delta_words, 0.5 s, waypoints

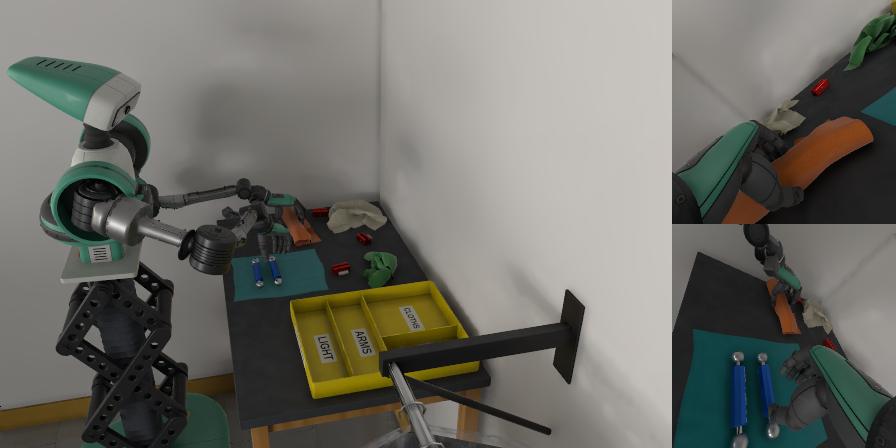R -222 988 1683, -1 100 0, 41 0 91, 45, tips 15 17 124, 21 77 125, 4 77 125, -12 77 121, -27 80 109. L -167 1037 1983, 35 93 8, -91 36 -20, 43, tips 16 -7 124, 21 -65 126, 4 -64 126, -13 -65 122, -28 -59 110. Base. Camera 1069, -1 47 88, 100 3 0

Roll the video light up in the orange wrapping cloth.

R right 0 open 1t500500500i500500500m500500500r500500500l500500500 L right 2 tipnear 4 tipleft 15 close 15t500478498i500511497m500507498r500503499l500501500 B500500500
